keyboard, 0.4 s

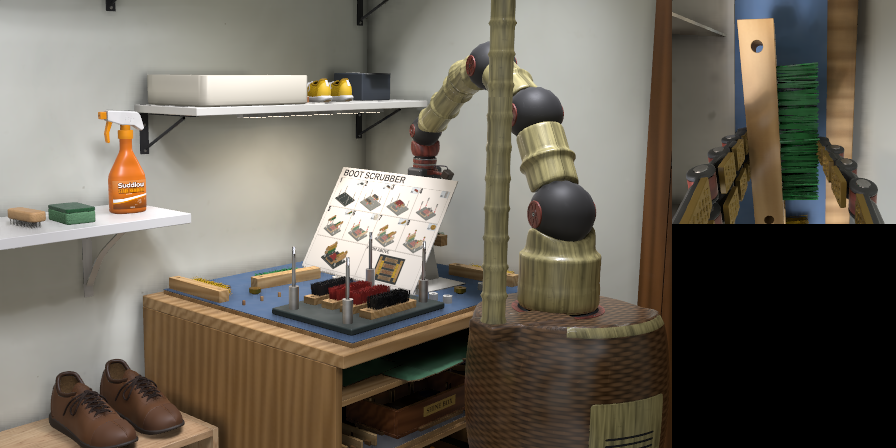R 240 433 2446, 0 100 1, 69 -1 73, 62. Base. Camera 541, 0 17 99, 100 -1 0

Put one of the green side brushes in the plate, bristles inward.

> d8 r95 s38 k1 e2 j1 x9
